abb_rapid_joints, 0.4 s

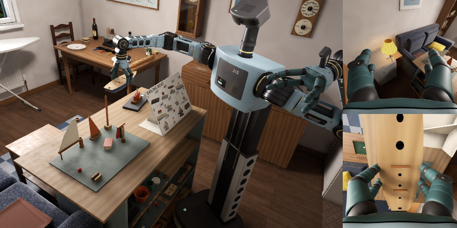R joints 93 74 -91 81 -89 93 59, 478 -487 315, 0 0 -100, -61 79 0, 72, tips 19 -44 131, 19 44 131, -19 46 131, -19 -46 131. L joints 116 127 -51 134 -65 73 -79, 307 407 646, 94 -10 -33, -9 -100 2, 112, tips 19 66 131, 19 -66 131, -19 -66 131, -19 66 131. Torso joints 927. Base. Camera 900 751 924, -45 -71 -54, -87 49 8
T_ROB_R: MoveAbsJ [93.5,74.2,-90.8,80.7,-89.5,92.6,58.9], vmax, fine, tool0;
T_ROB_R: g_MoveTo 71.7;
T_ROB_R: Set_thumb [18.8,-43.6,130.8];
T_ROB_R: Set_index [18.6,44.2,131.2];
T_ROB_R: Set_middle [-18.6,46.3,131.2];
T_ROB_R: Set_ring [-18.6,-46.4,131.3];
T_ROB_L: MoveAbsJ [116.5,127.3,-51.0,133.7,-64.9,72.5,-79.5], vmax, fine, tool0;
T_ROB_L: g_MoveTo 111.7;
T_ROB_L: Set_thumb [18.6,66.1,131.0];
T_ROB_L: Set_index [18.6,-66.1,131.0];
T_ROB_L: Set_middle [-18.6,-66.1,131.0];
T_ROB_L: Set_ring [-18.6,66.1,131.0];
Set_torso [927.4];
Set_base [0.0,0.0,0.0];

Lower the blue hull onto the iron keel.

T_ROB_R: MoveAbsJ [91.6,87.1,-90.0,78.4,-90.4,91.6,41.2], vmax, fine, tool0;
T_ROB_R: g_MoveTo 56.7;
T_ROB_R: Set_thumb [18.7,-29.1,129.9];
T_ROB_R: Set_index [18.6,20.7,128.7];
T_ROB_R: Set_middle [-18.6,21.3,129.2];
T_ROB_R: Set_ring [-18.6,-22.3,130.2];
T_ROB_L: MoveAbsJ [116.4,127.3,-51.0,133.7,-65.0,72.5,-79.5], vmax, fine, tool0;
